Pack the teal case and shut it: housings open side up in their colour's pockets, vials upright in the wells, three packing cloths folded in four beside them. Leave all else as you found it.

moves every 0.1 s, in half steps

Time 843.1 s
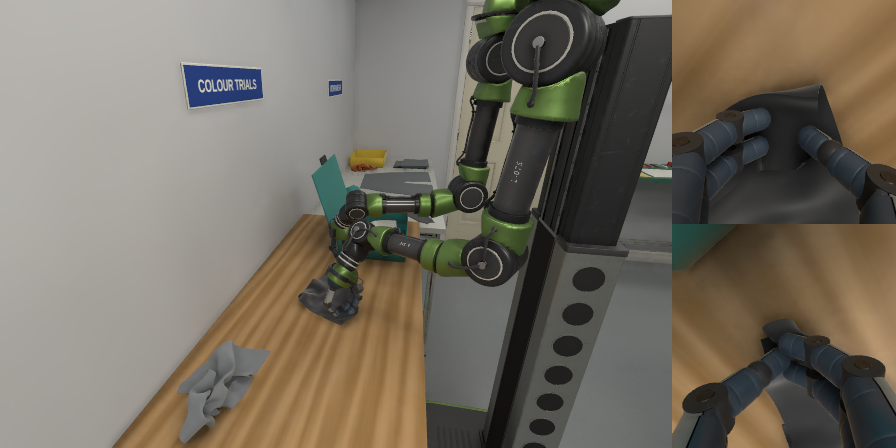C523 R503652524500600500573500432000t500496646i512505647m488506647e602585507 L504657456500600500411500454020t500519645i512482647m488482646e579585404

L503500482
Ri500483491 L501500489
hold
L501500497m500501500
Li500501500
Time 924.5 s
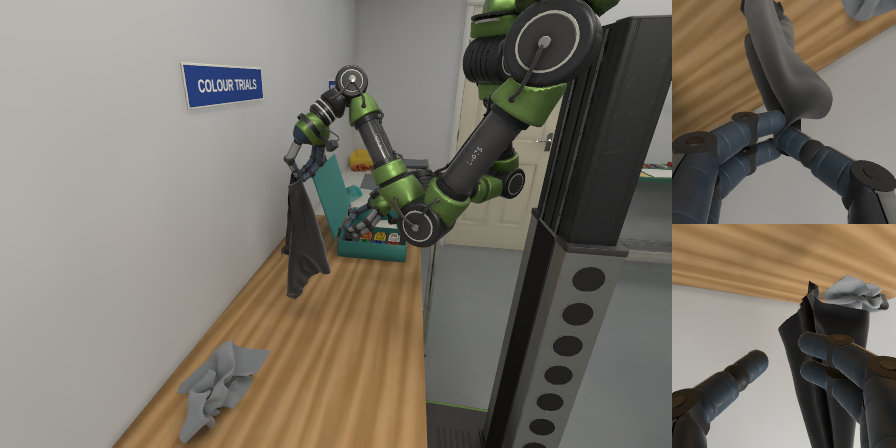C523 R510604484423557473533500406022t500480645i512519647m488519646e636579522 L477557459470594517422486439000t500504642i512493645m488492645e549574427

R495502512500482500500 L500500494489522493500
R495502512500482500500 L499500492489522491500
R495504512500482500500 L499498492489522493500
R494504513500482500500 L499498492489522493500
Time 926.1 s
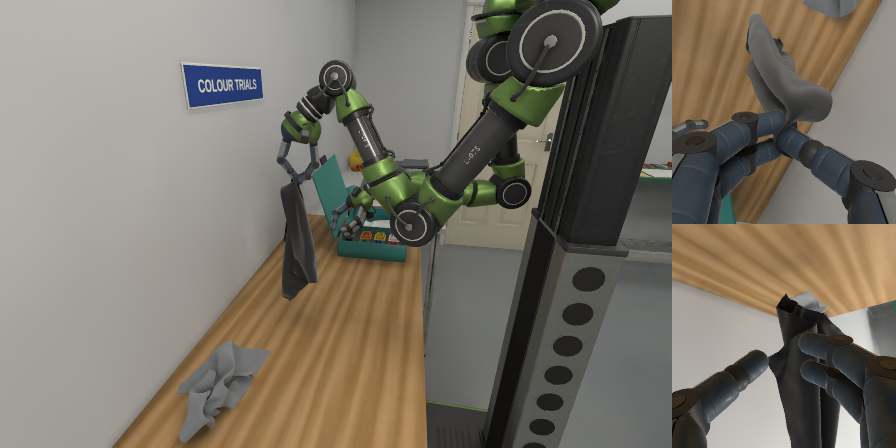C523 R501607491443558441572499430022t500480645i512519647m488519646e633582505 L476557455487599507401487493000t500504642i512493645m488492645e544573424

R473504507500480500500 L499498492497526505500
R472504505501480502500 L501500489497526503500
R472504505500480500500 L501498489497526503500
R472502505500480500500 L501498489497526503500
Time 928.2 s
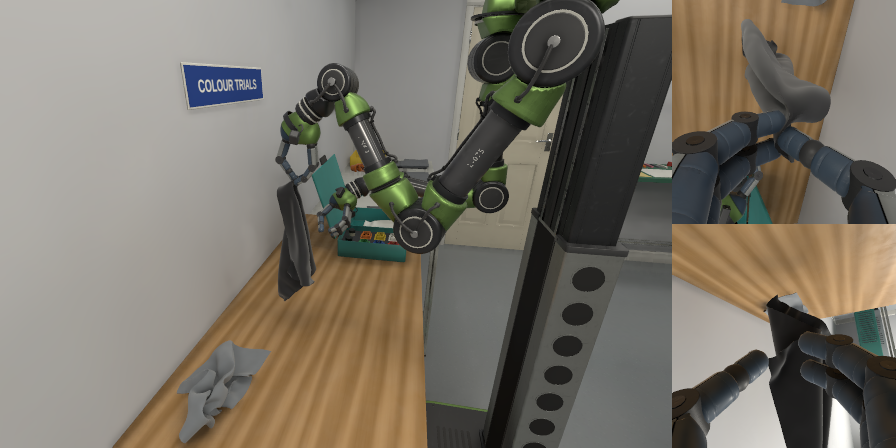C523 R493609493455557431584500445022t500480645i512519647m488519646e617585505 L475557453485599508403484518000t500504642i512493645m488492645e545575420

hold
hold
hold
hold
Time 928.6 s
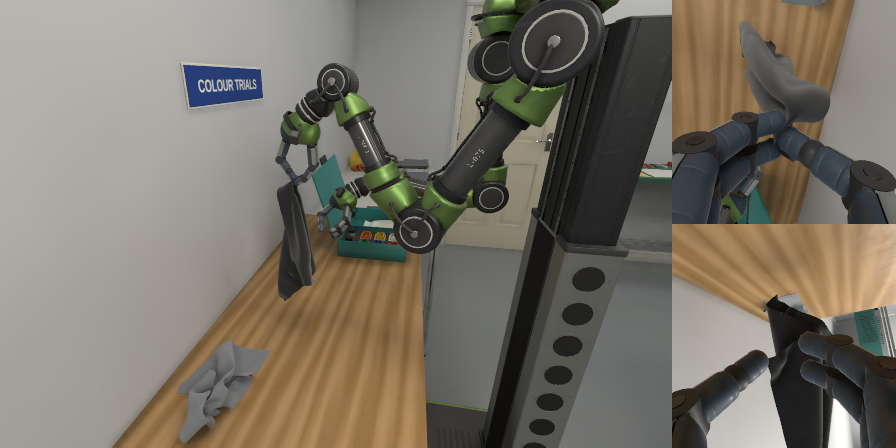C523 R493609493455557431584500445022t500480645i512519647m488519646e617585505 L475557453485599508403484518000t500504642i512493645m488492645e545575420

hold
hold
hold
hold
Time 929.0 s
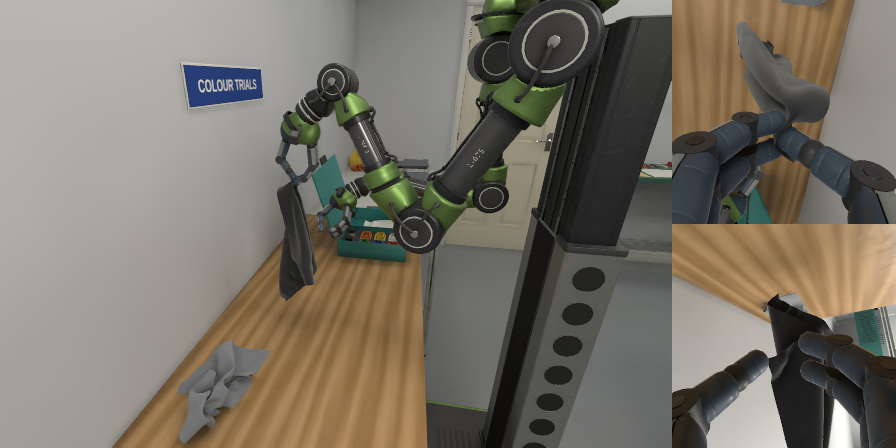C523 R493609493455557431584500445022t500480645i512519647m488519646e617585505 L475557453485599508403484518000t500504642i512493645m488492645e545575420

hold
hold
hold
hold
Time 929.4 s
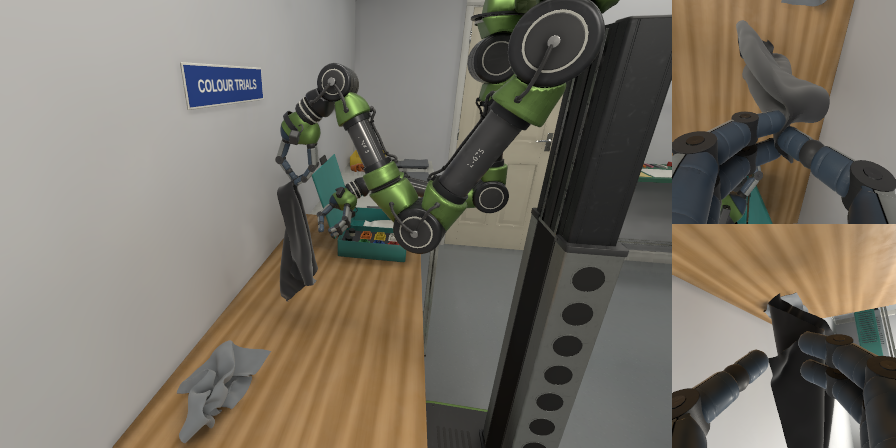C523 R493609493455557431584500445022t500480645i512519647m488519646e617585505 L475557453485599508403484518000t500504642i512493645m488492645e545575420

hold
hold
hold
hold
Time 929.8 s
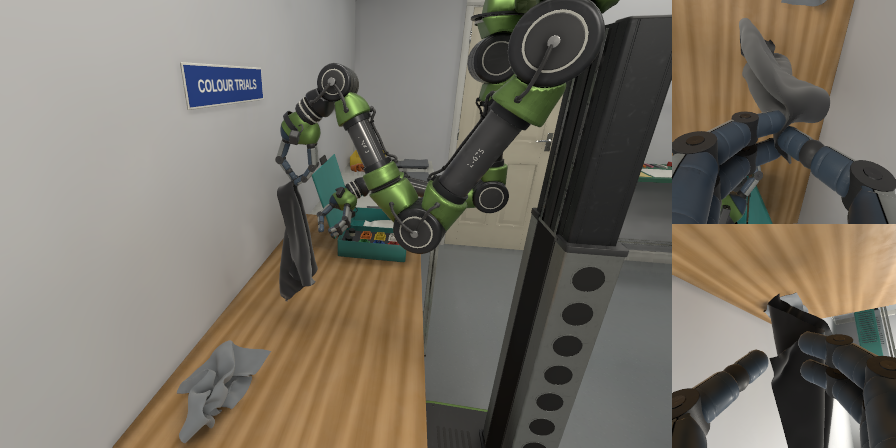C523 R493609493455557431584500445022t500480645i512519647m488519646e617585505 L475557453485599508403484518000t500504642i512493645m488492645e545575420

hold
hold
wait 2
R496498501500496500500
R490498503500492500500
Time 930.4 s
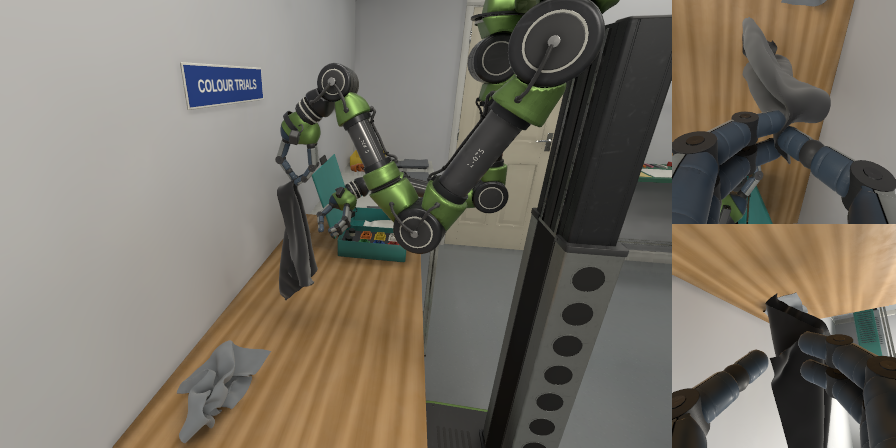C523 R493609493456557431584500446022t500480645i512519647m488519646e617585505 L475557453485599508403484518000t500504642i512493645m488492645e545575420

R483496505500488500500
R475496508500486500500
R471496509500484500500
R471494509500482500500
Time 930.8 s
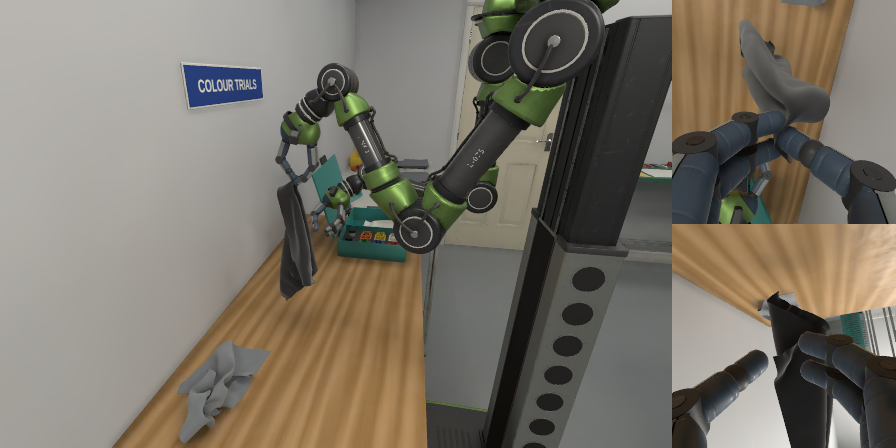C523 R489608494461557428588500453022t500480645i512519647m488519646e610585506 L475557453485599508403484518000t500504642i512493645m488492645e545575420

R471494509500480500500
R472494511500482500500
R476494510500484500500
R483494507500488500500
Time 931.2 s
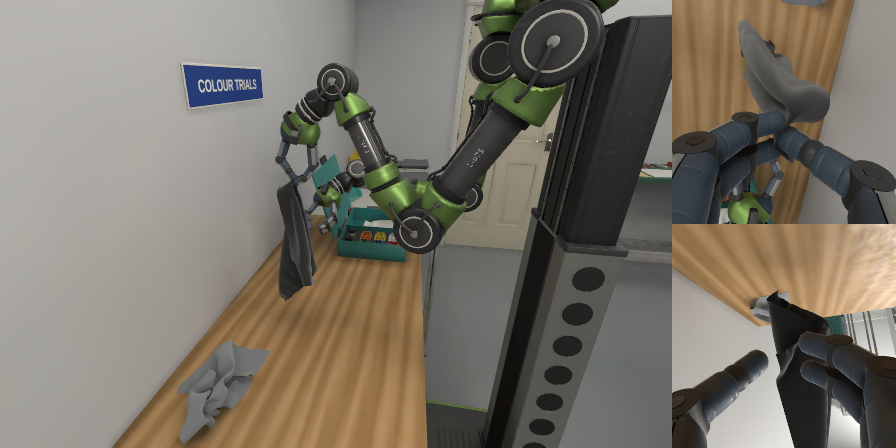C523 R484608496469557424593499462022t500480645i512519647m488519646e601585508 L475557453485599508403484518000t500504642i512493645m488492645e545575420

R490496503
hold
hold
hold
hold
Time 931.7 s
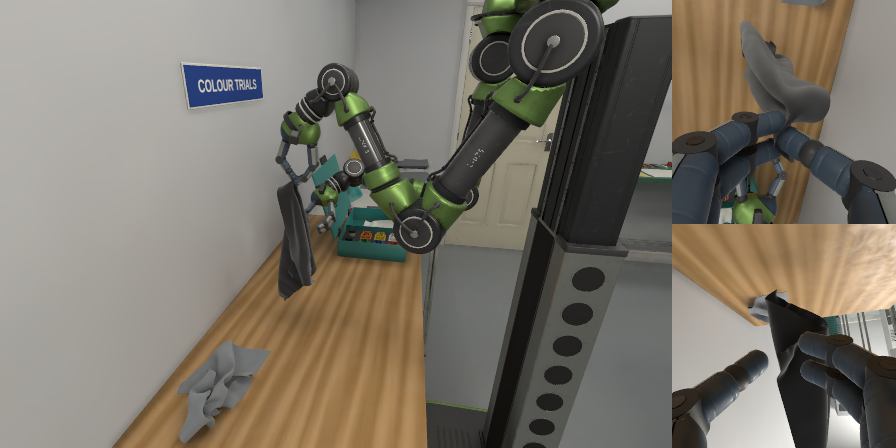C523 R483607496472557423594499465022t500480645i512519647m488519646e598585509 L475557453485599508403484518000t500504642i512493645m488492645e545575420

hold
R498500488499500503500t500496500i500504500m500504500
R493502477497500503500
R483504461495498504500
R476504451492498502500
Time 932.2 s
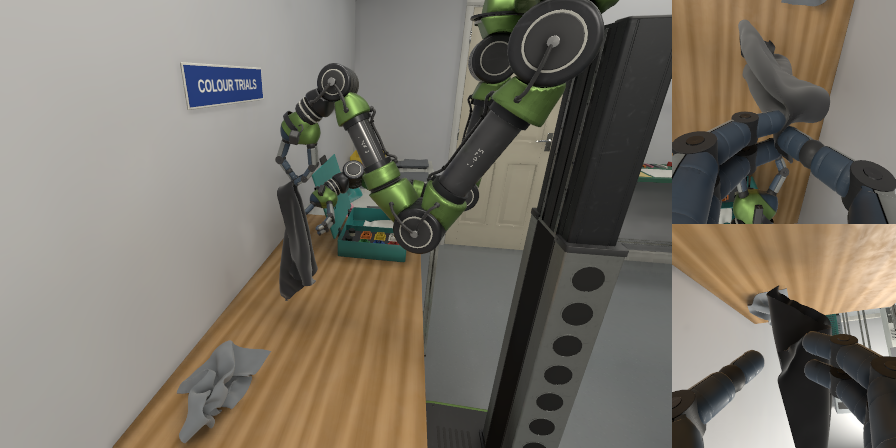C523 R481608493471556422594500465029t500476645i512522647m488523647e598585509 L475557453485599508403484518000t500504642i512493645m488492645e545575420

R473506441490498503500
R472506440489500506500
R472508440489500506500
R474508439489498506500
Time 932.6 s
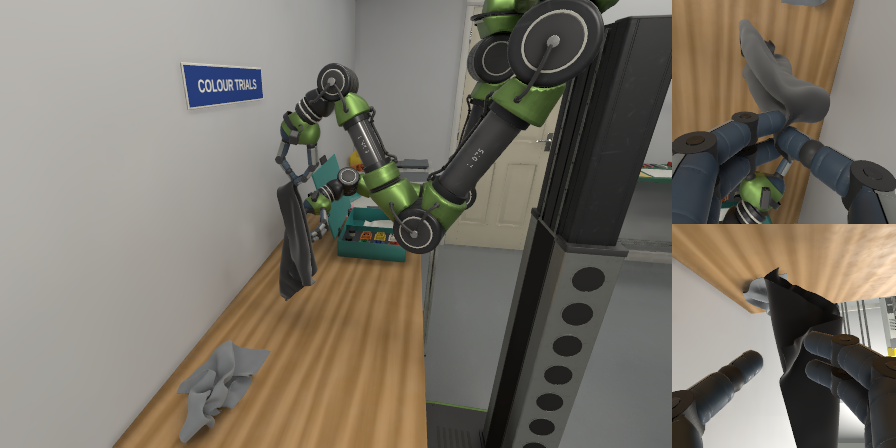C523 R476609483471550419594500466030t500476645i512523647m488523647e595584509 L475557453485599508403484518000t500504642i512493645m488492645e545575420

R476508438489496504500
R479510440489496504500
R481508447490496503500
R487508460492496502500
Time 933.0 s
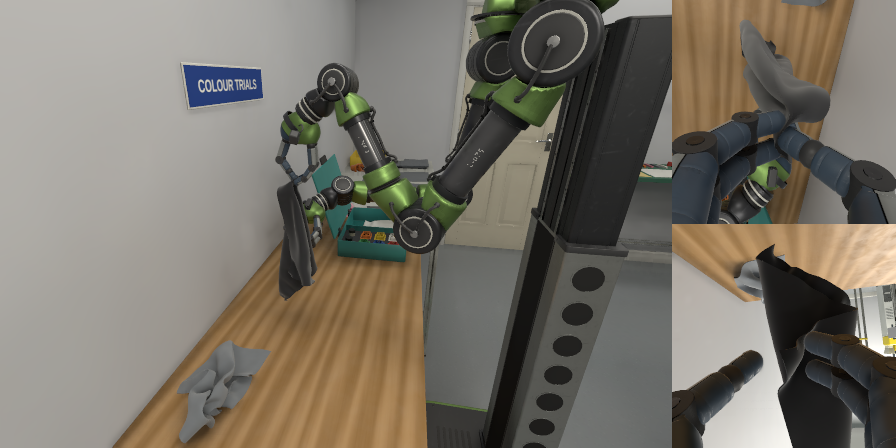C523 R472611473472544415595500469030t500476645i512523647m488523647e591584508 L475557453485599508403484518000t500504642i512493645m488492645e545575420

R493504477
R498500488
hold
hold
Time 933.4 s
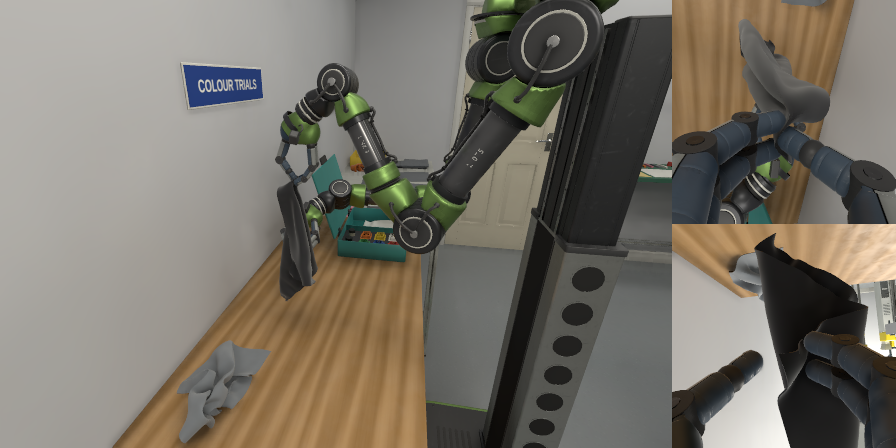C523 R471611470473543414595500470030t500476645i512523647m488523647e589584508 L475557453485599508403484518000t500504642i512493645m488492645e545575420

hold
R501500496
R499500490
R496498482
R497498476
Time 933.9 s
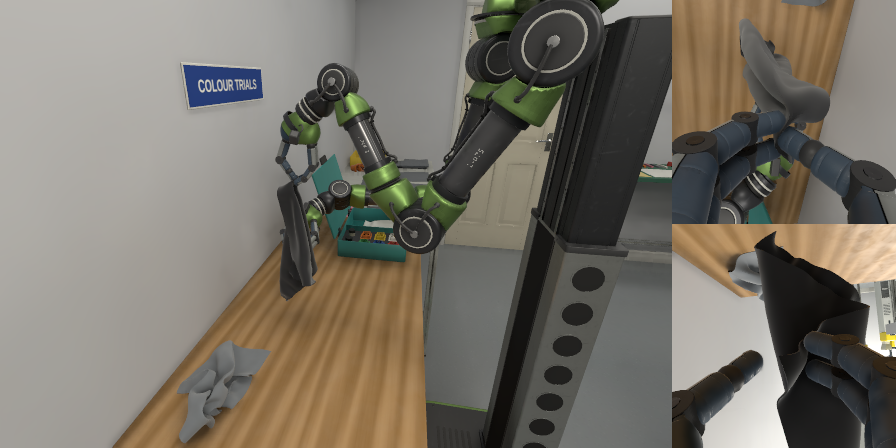C523 R470611469473543414595500470030t500476645i512523647m488523647e589584507 L475557453485599508403484518000t500504642i512493645m488492645e545575420

R496498474
R495498472
R495498477
R496498482
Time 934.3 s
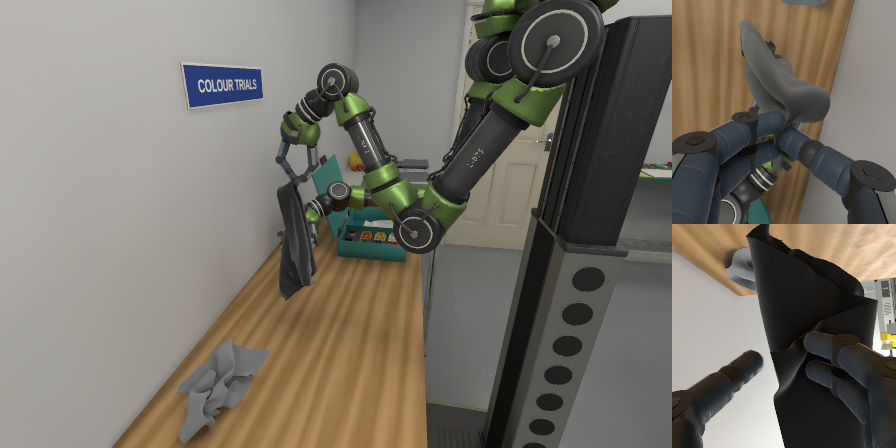C523 R469611464473543414595500470030t500476645i512523647m488523647e588583507 L475557453485599508403484518000t500504642i512493645m488492645e545575420

R499498490
hold
hold
hold
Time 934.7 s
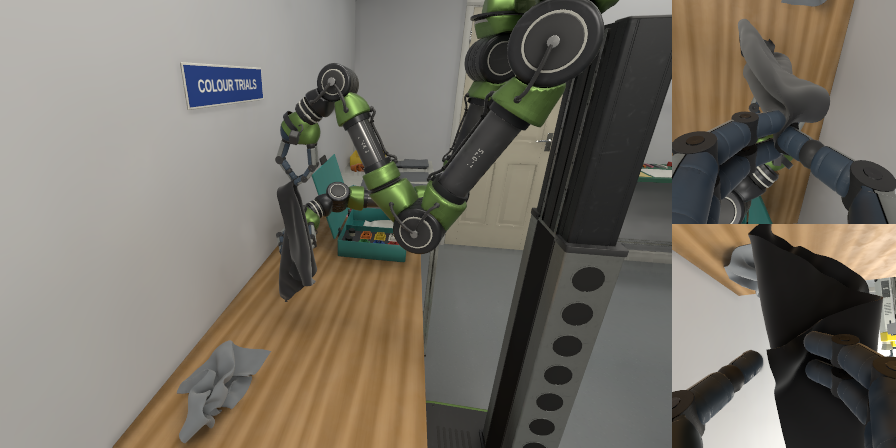C523 R469611463473543414595500470030t500476645i512523647m488523647e587583506 L475557453485599508403484518000t500504642i512493645m488492645e545575420

hold
hold
hold
hold
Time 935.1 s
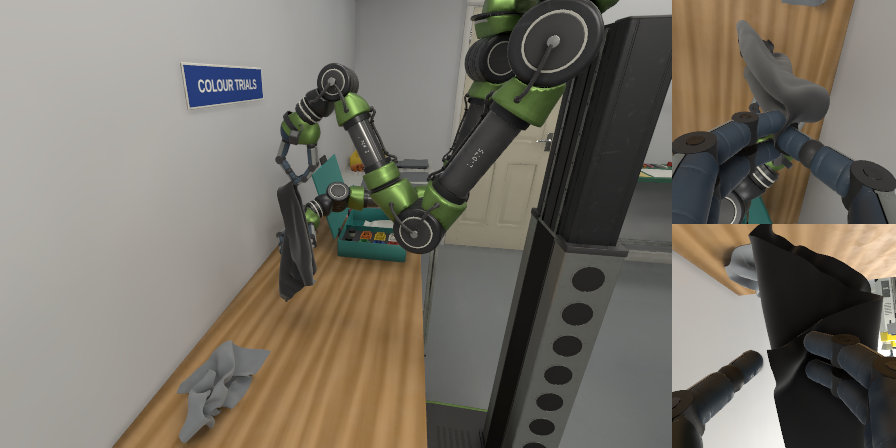C523 R469611463473543414595500470030t500476645i512523647m488523647e587583506 L475557453485599508403484518000t500504642i512493645m488492645e545575420

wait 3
R503498497t500497500i500503500m500503500
R505498496501498502500t500488500i500512500m500512500
R509500495501496502500t500487500i500514500m500513500
R513500494500494500500i500511500m500511500
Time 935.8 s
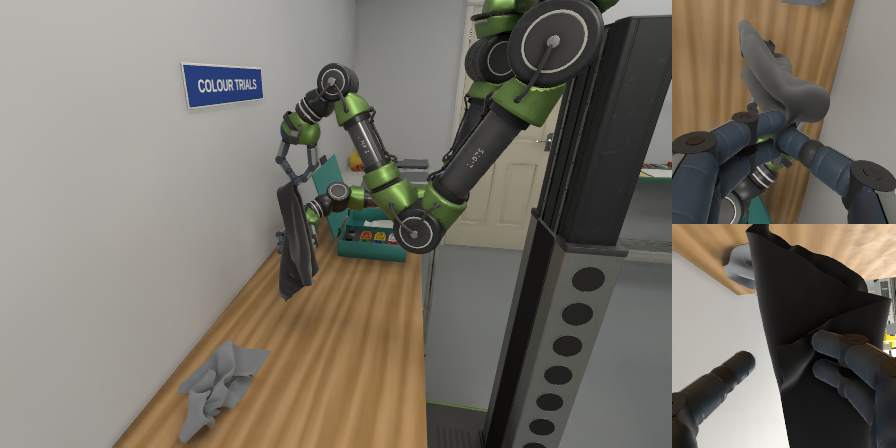C523 R469611463473543414595500470042t500470646i512529647m488529647e588583506 L475557453485599508403484518000t500504642i512493645m488492645e545575420

R513500494500492500500
R512498490t500498500
R508498487500494500500
R505498484
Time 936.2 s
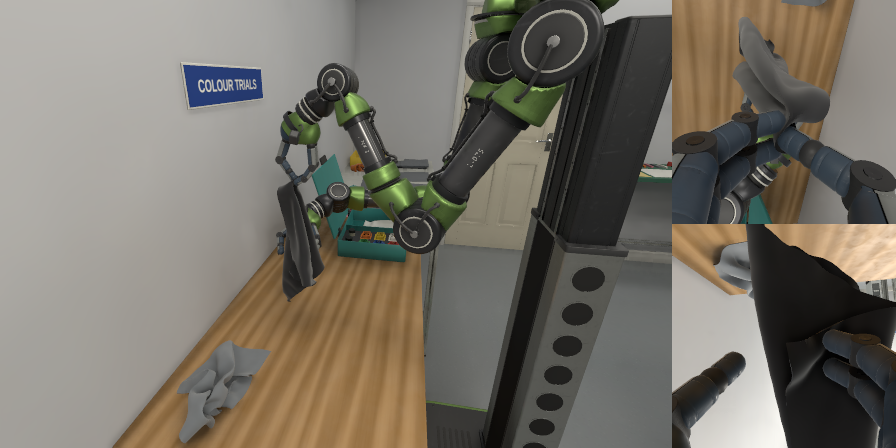C523 R471611461476543413597501474057t500463645i512536647m488537647e588583506 L475557453485599508403484518000t500504642i512493645m488492645e545575420

R503498482
R503498482
R502498480
R500498481
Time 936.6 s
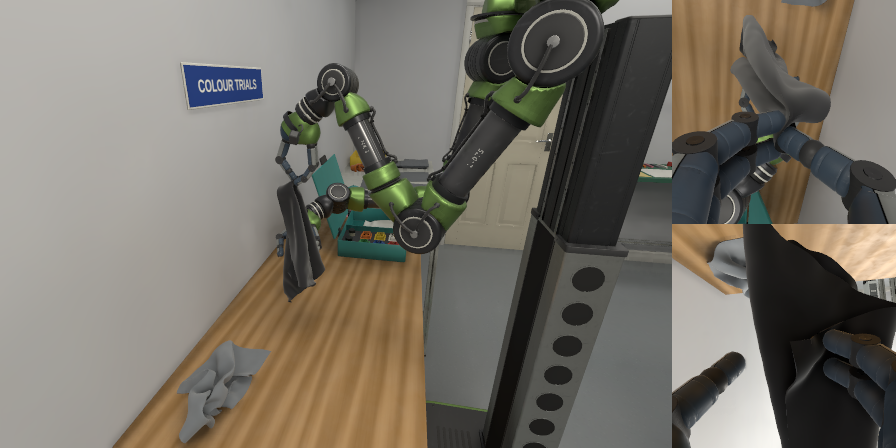C523 R471611458477543412597500475057t500462645i512537647m488537647e587583506 L475557453485599508403484518000t500504642i512493645m488492645e545575420

R501498483
R501498489
R502500493
hold
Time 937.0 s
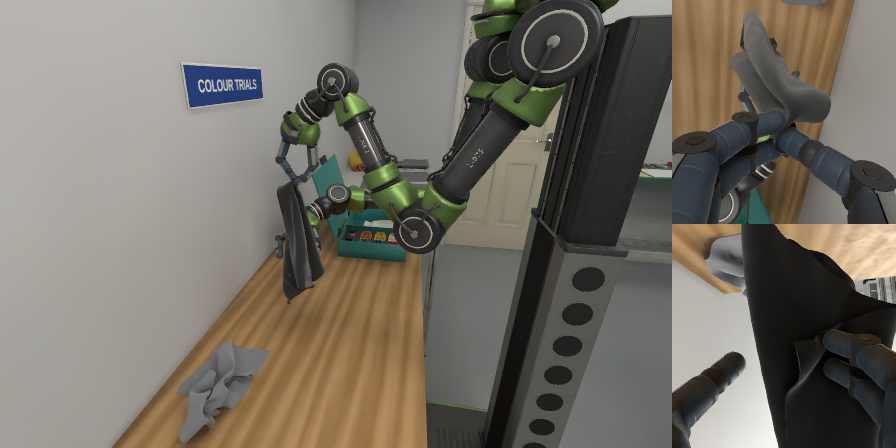C523 R471611456477543412597500475057t500462645i512537647m488537647e587583505 L475557452485599508403484518000t500504642i512493645m488492645e545575420

hold
hold
hold
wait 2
Rt500501500i500499500m500499500
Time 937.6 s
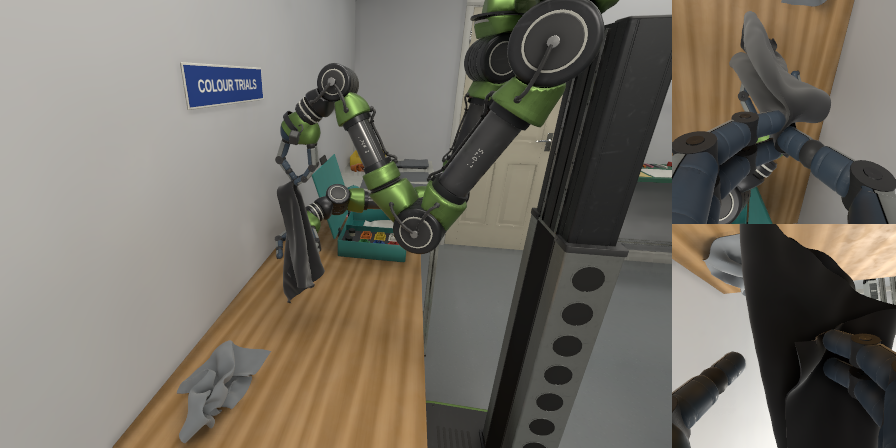C523 R471611456477543412597500475057t500462645i512537647m488537647e587583505 L475557453485599508403484518000t500504642i512493645m488492645e545575420

R506498498t500509500i500491500m500491500
R510498497t500512500i500488500m500488500
R511498496t500512500i500488500m500488500
R512498498t500504499i500497499m500497499
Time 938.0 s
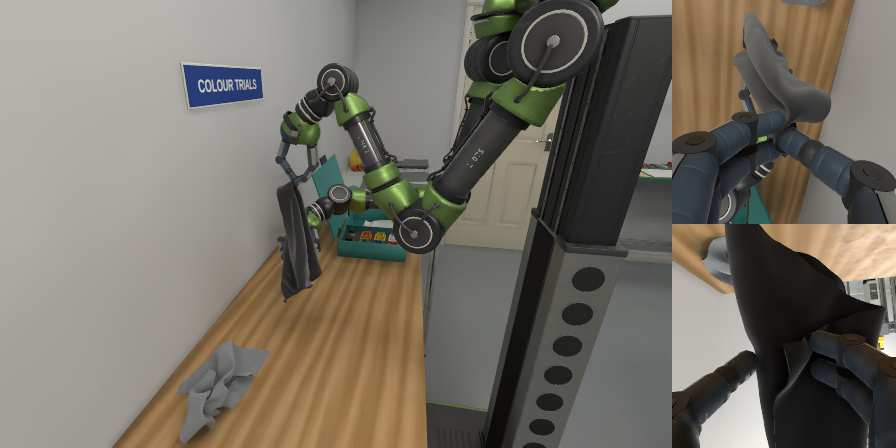C523 R472611455477543412597500475037t500472646i512527647m488527647e588583505 L475557453485599508403484518000t500504642i512493645m488492645e545575420

R512498498t500512497i500491498m500491498
R512498498t500519494i500485496m500486496
R511498496t500519494i500485496m500485496
R511498496t500511496
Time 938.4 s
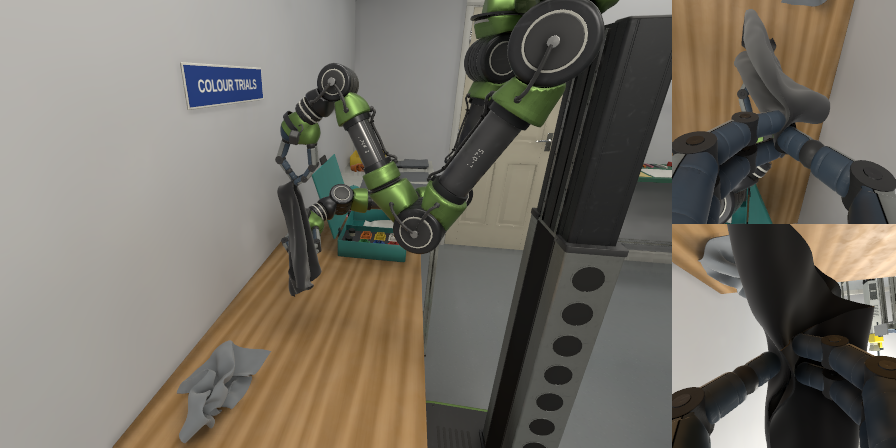C523 R473611455477543412597500475009t500489641i512514644m488515644e589584505 L475557453485599508403484518000t500504642i512493645m488492645e545575420

Rt500502500i500496500m500496500
Rt500497503i500500502m500500502
Rt500495504i500503503m500503503
Rt500495503
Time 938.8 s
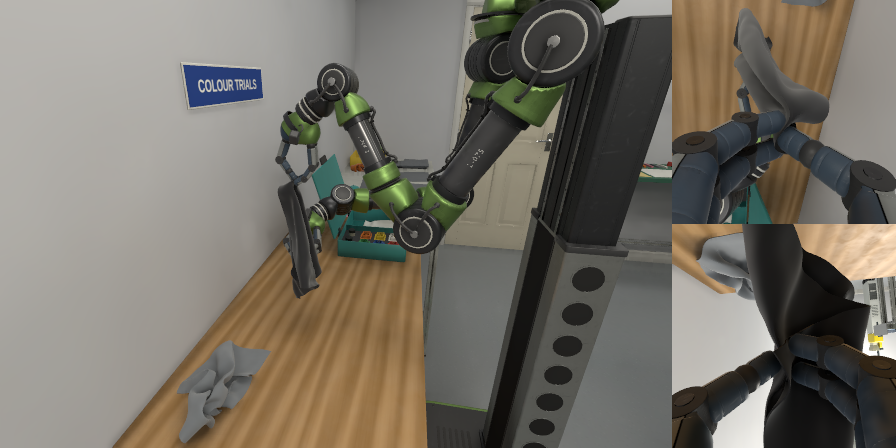C523 R474611455477543412597500475007t500489643i512513645m488513645e590584505 L475557453485599508403484518000t500504642i512493645m488492645e545575420

Rt500497502
Rm500501501
Rt500498501m500501501
Ri500501501
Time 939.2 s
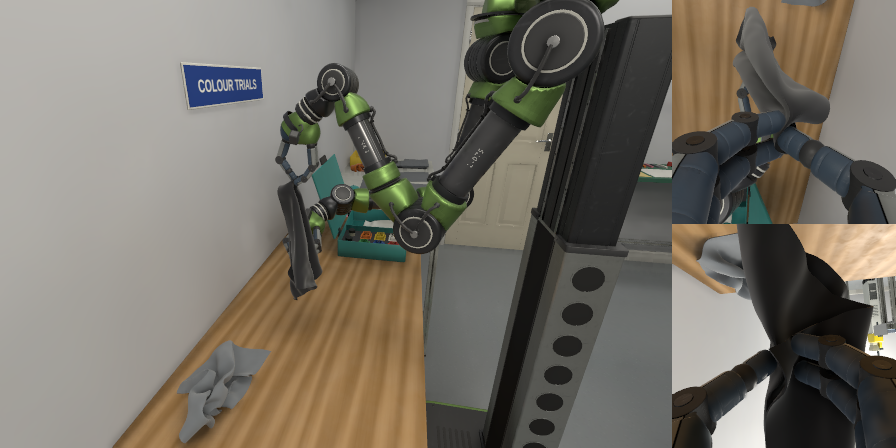C523 R474611455477543412597500475011t500486644i512514646m488514646e590584505 L475557453485599508403484518000t500504642i512493645m488492645e545575420

hold
hold
hold
Rt500499501
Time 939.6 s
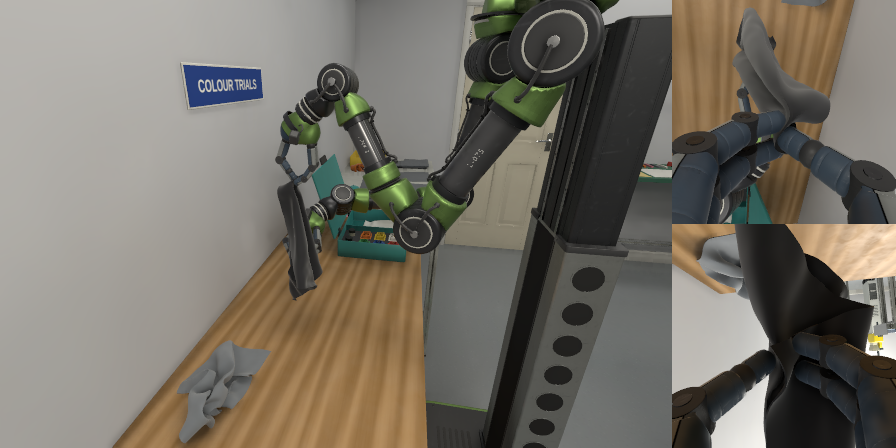C523 R474611455477543412597500475012t500485645i512515646m488515646e590584505 L475557453485599508403484518000t500504642i512493645m488492645e545575420

hold
hold
hold
hold
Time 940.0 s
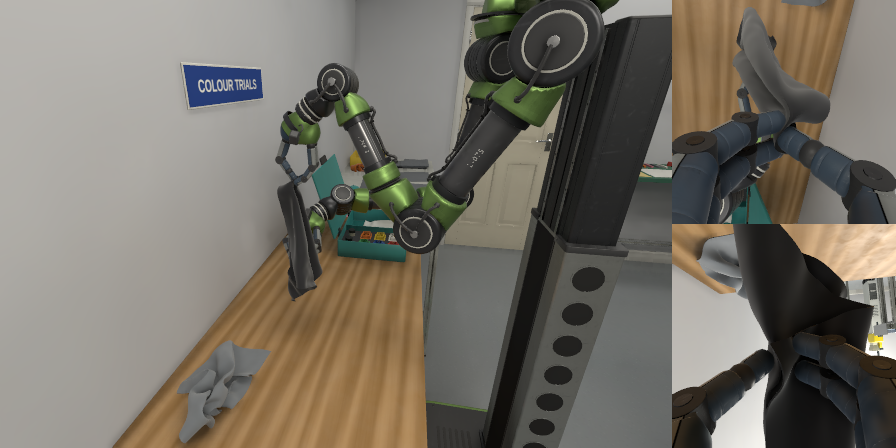C523 R474611455477543412597500475014t500484645i512515646m488515646e590584505 L475557453485599508403484518000t500504642i512493645m488492645e545575420

hold
hold
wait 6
R503500503
R502500508
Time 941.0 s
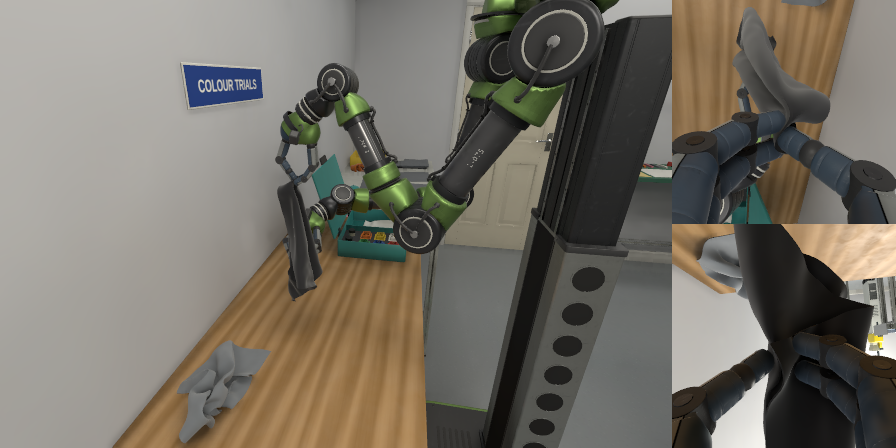C523 R474611455477543412597500475014t500484645i512515646m488515646e590584505 L475557453485599508403484518000t500504642i512493645m488492645e545575420

R504498511
R502498512
R502498512
R501498510
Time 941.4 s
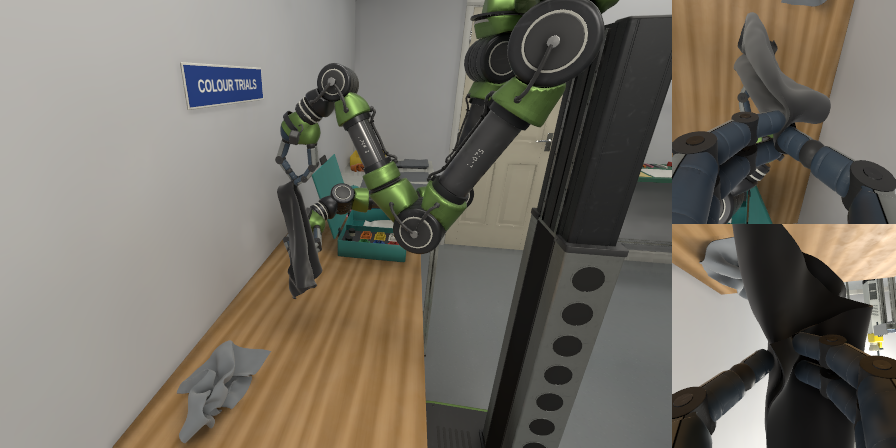C523 R474611457477543412597500475014t500484645i512515646m488515646e590584506 L475557453485599508403484518000t500504642i512493645m488492645e545575420

hold
R503498503
hold
hold
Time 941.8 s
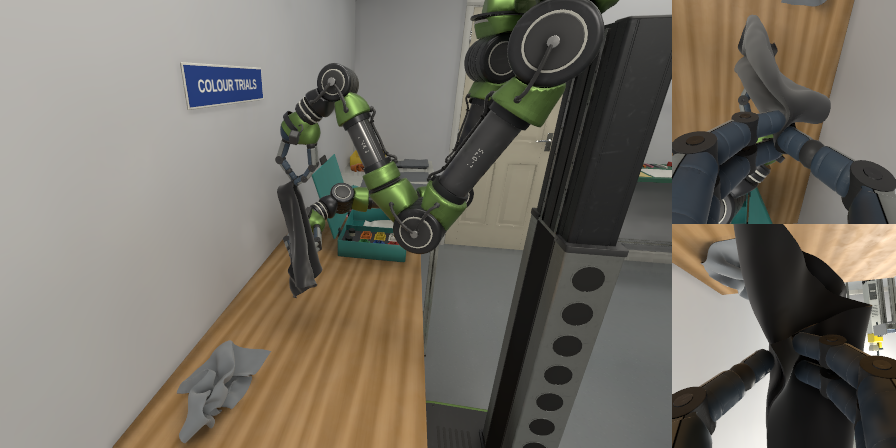C523 R474611458477543412597500475014t500484645i512515646m488515646e590584506 L475557453485599508403484518000t500504642i512493645m488492645e545575420

hold
hold
hold
hold
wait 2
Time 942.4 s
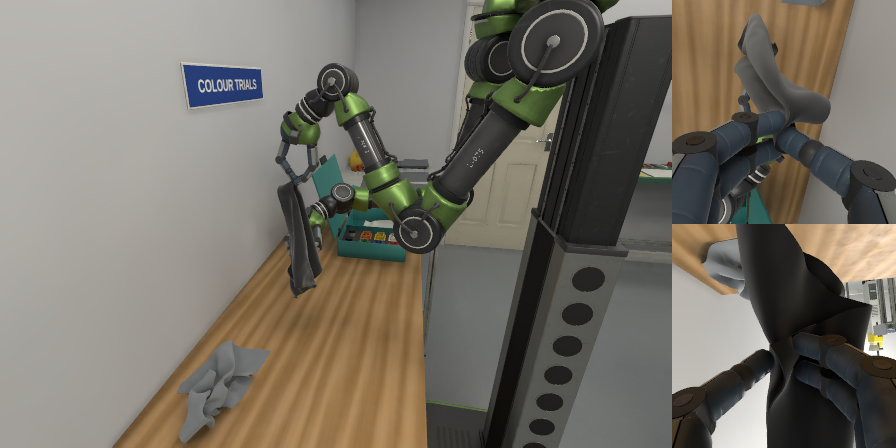C523 R474611458477543412597500475014t500484645i512515646m488515646e590584506 L475557453485599508403484518000t500504642i512493645m488492645e545575420

R500498506
R497498511
R497498518
R497500518
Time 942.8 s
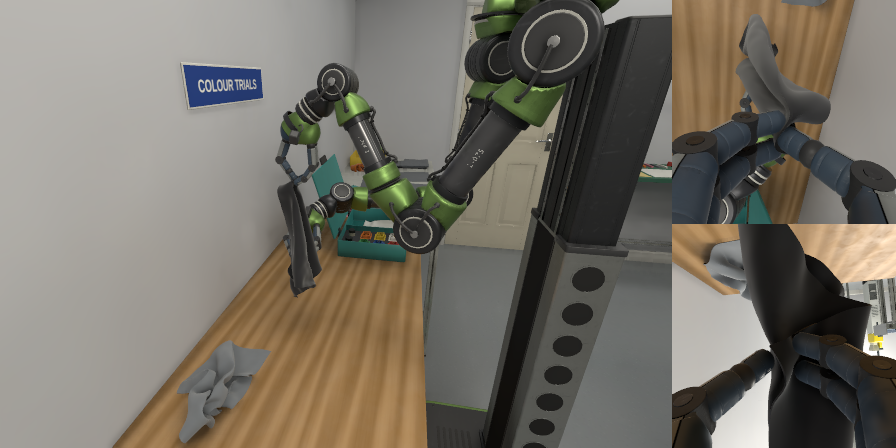C523 R474611460477543412597500475014t500484645i512515646m488515646e590584506 L475557453485599508403484518000t500504642i512493645m488492645e545575420

R497500518
R497500518
R498498520
R499498517
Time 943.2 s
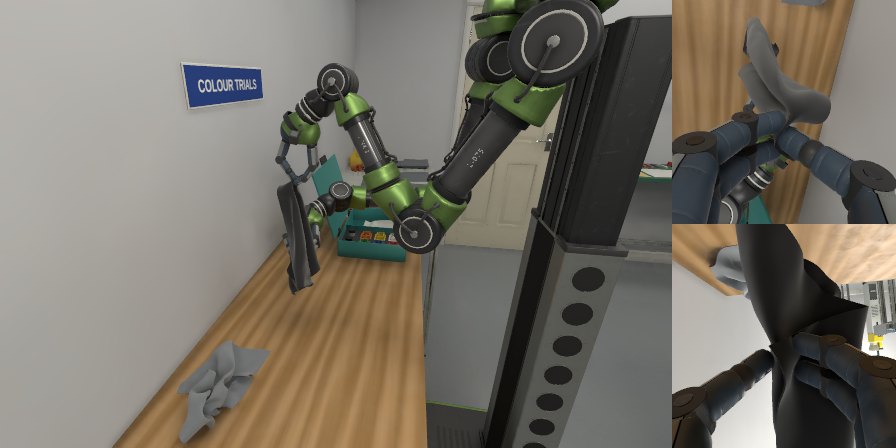C523 R473611463477543412597500475014t500484645i512515646m488515646e589584507 L475557453485599508403484518000t500504642i512493645m488492645e545575420

R500498513
hold
hold
hold
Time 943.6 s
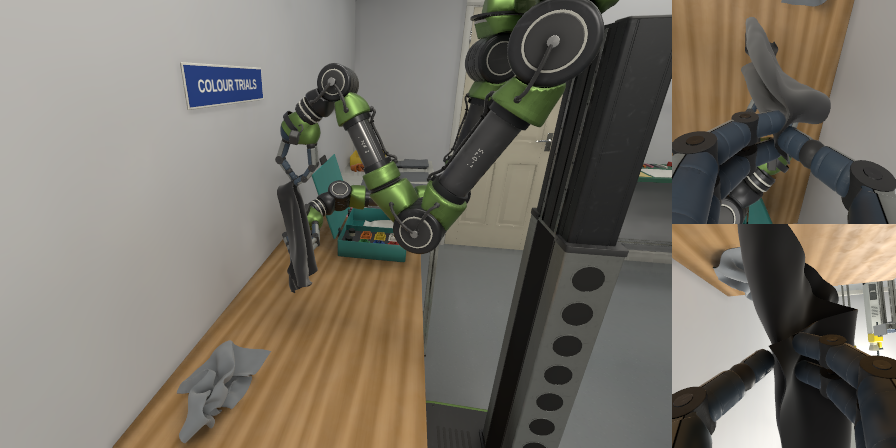C523 R472611465477543412597500475014t500484645i512515646m488515646e589584507 L475557453485599508403484518000t500504642i512493645m488492645e545575420

hold
hold
hold
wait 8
R502498506
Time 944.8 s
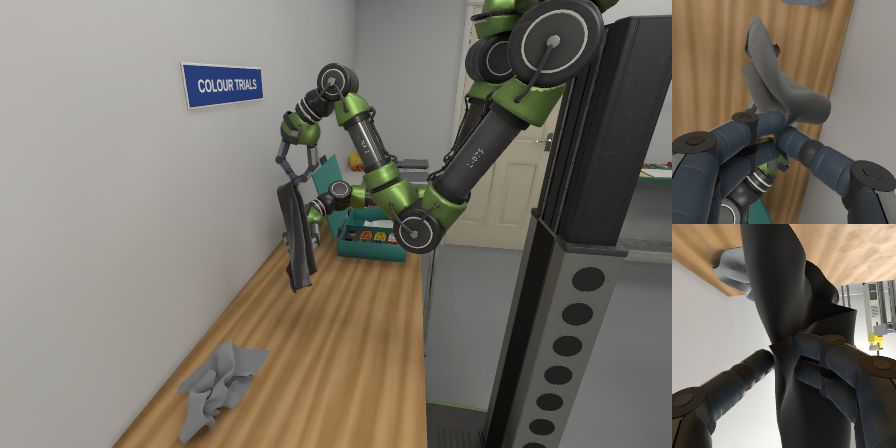C523 R473611465477543412597500475014t500484645i512515646m488515646e589584507 L475557453485599508403484518000t500504642i512493645m488492645e545575420

R504498511
R503496516
R503496516
R503496516
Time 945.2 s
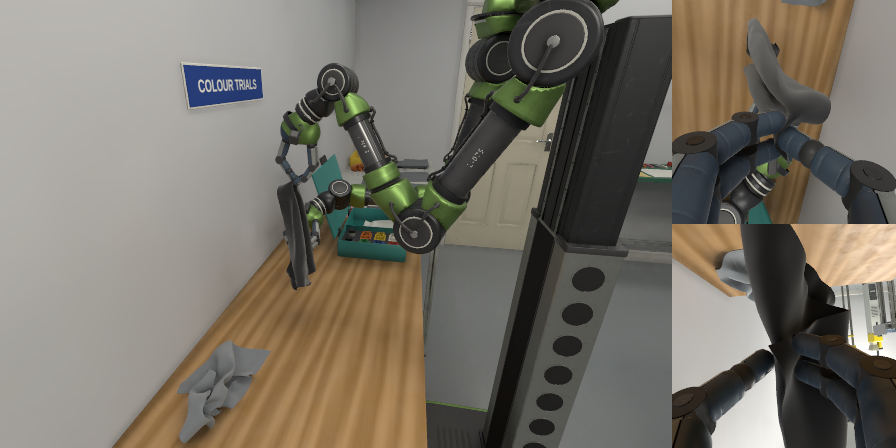C523 R473611467477543412597500475014t500484645i512515646m488515646e589584507 L475557453485599508403484518000t500504642i512493645m488492645e545575420

R502496518
R504496518
R503496516
R503498510
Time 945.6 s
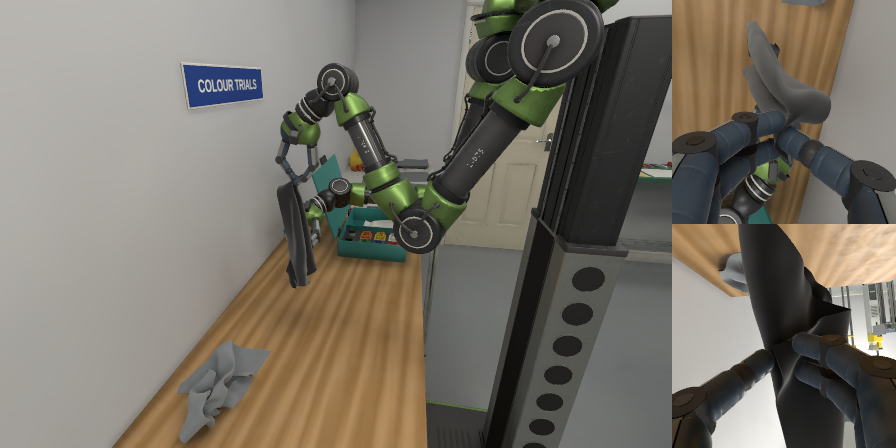C523 R473610470477543412597500475013t500484645i512515646m488515646e589584508 L475557453485599508403484518000t500504642i512493645m488492645e545575420

R502498506t500496500i500504500m500504500
Rt500492500i500508500m500508500
hold
hold
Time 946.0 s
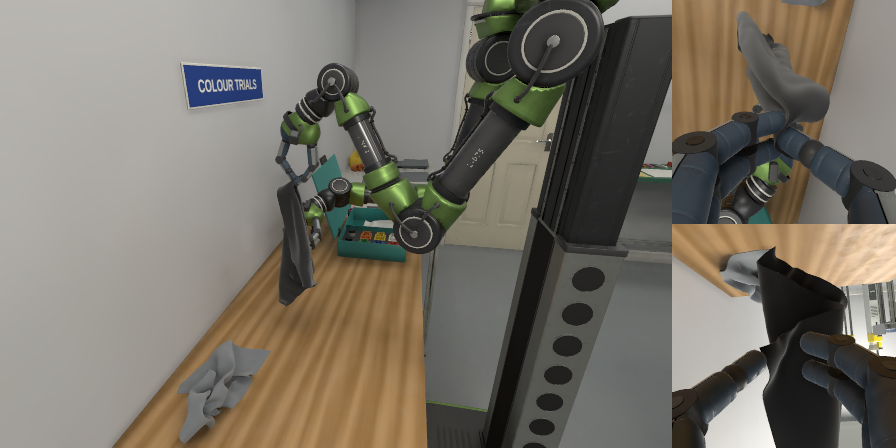C523 R473610471477543412597500475027t500477645i512521647m488521646e589584508 L475557453485599508403484518000t500504642i512493645m488492645e545575420

hold
hold
hold
hold
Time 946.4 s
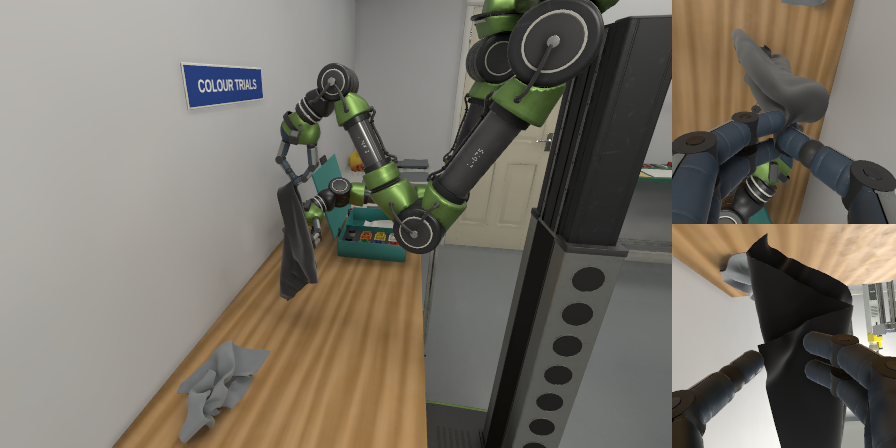C523 R473610471477543412597500475029t500476645i512523647m488523646e589584508 L475557453485599508403484518000t500504642i512493645m488492645e545575420

hold
hold
hold
hold
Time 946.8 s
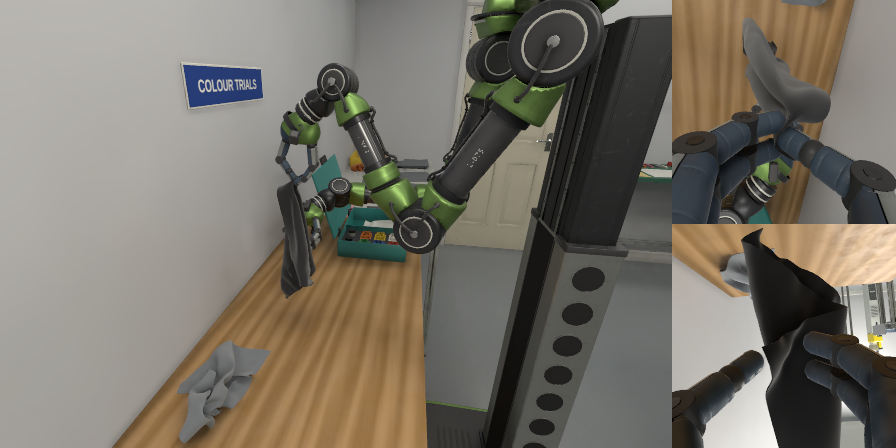C523 R473610471477543412597500475029t500476645i512523647m488523646e589584508 L475557453485599508403484518000t500504642i512493645m488492645e545575420

hold
hold
hold
hold
